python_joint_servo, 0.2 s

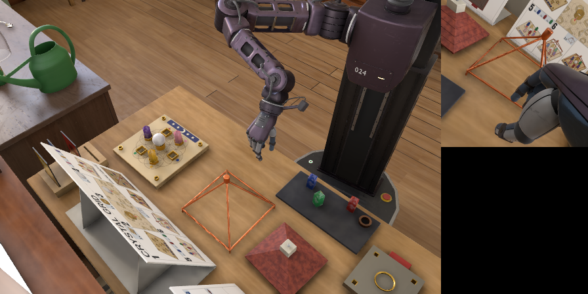R joints 105 53 -115 127 51 -65 97, 478 -138 101, 1 16 -99, 99 -13 -1, 22, tips 13 15 105, 13 63 106, 5 36 62, -8 33 56, -17 33 50. Torso joints 570. Base. Camera 1073 186 881, -52 -42 -75, -59 81 -5
arm.servo_j([1.841, 0.927, -2.002, 2.217, 0.897, -1.127, 1.687])
arm.gripper.move(0.022)
arm.move_thumb(0.013, 0.015, 0.105)
arm.move_index(0.013, 0.063, 0.106)
arm.move_middle(0.005, 0.036, 0.062)
arm.move_ring(-0.008, 0.033, 0.056)
arm.move_little(-0.017, 0.033, 0.050)
torso.move(0.570)
base.move(0.000, 0.000, 0.000)

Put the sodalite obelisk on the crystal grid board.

arm.servo_j([1.805, 0.789, -1.971, 2.257, 0.857, -1.148, 1.802])
arm.move_index(0.013, 0.064, 0.106)
torso.move(0.573)
